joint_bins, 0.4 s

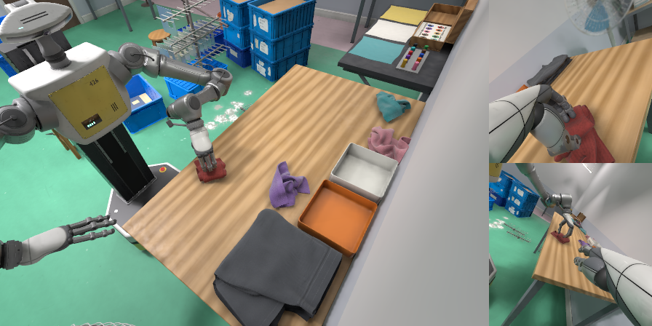R joints 46 99 -46 119 137 -47 -54, 509 -350 920, 7 20 -98, 32 92 21, 39, tips 30 105 101, 29 155 104, 5 166 110, -18 153 110. L joints 43 50 -49 136 37 -81 52, 549 114 844, 5 -2 -100, -87 49 -5, 32, tips 15 -26 134, 25 -75 135, 6 -75 135, -11 -76 131. Torso joints 604. Base. Camera 1083 -253 1601, -42 47 -78, 80 60 -7

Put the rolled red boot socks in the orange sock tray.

128 128 128 128 128 128 128 97 128 128 128 128 128 128 128 128 128 128 128 128 131 129 132 130 131 128 129 96 127 130 128 128 125 128 128 125 128 128 125 128 128 128 128 128
